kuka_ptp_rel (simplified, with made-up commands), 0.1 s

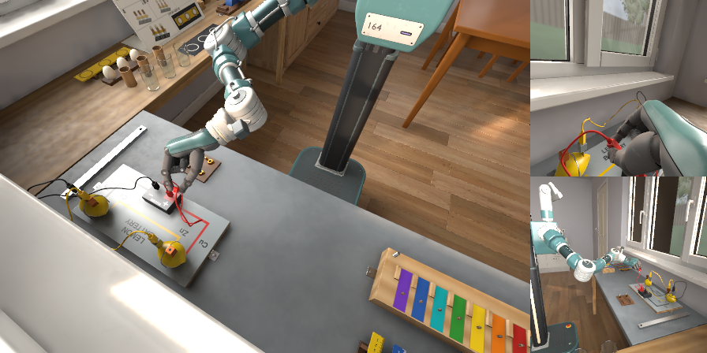R joints 40 45 -48 103 -7 -81 112, 657 -273 180, 64 0 -77, 42 -83 36, 0, tips 15 37 124, 16 59 125, 7 45 63, -10 43 56, -22 42 51. Torso joints 654. Base. Camera 829 17 636, -51 -24 -83, -44 90 1

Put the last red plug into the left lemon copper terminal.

PTP_REL {A1 0.32, A2 -3.89, A3 0.96, A4 -3.67, A5 -3.19, A6 -0.65, A7 4.93}
GRIP(0.0)
